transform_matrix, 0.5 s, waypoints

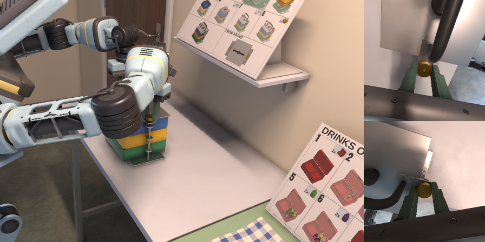R 548 -222 174, 1 0 -100, 47 -88 0, 25. L 550 -26 174, 1 0 -100, -100 0 -1, 25. Base. Camera 46 -1097 711, 51 72 -48, 84 -54 9
right matrix: 0.885 0.466 0.010 0.548 0.466 -0.885 0.000 -0.222 0.009 0.004 -1.000 0.174; gripper: 0.025
left matrix: -0.003 -1.000 0.006 0.550 -1.000 0.003 0.000 -0.026 0.000 -0.006 -1.000 0.174; gripper: 0.025
base: 0.000 0.000 0.000

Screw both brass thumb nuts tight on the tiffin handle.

right matrix: 0.854 -0.520 0.010 0.548 -0.520 -0.854 -0.003 -0.222 0.010 -0.003 -1.000 0.174; gripper: 0.000
left matrix: -0.863 -0.506 0.006 0.549 -0.506 0.863 0.003 -0.025 -0.007 0.000 -1.000 0.175; gripper: 0.000
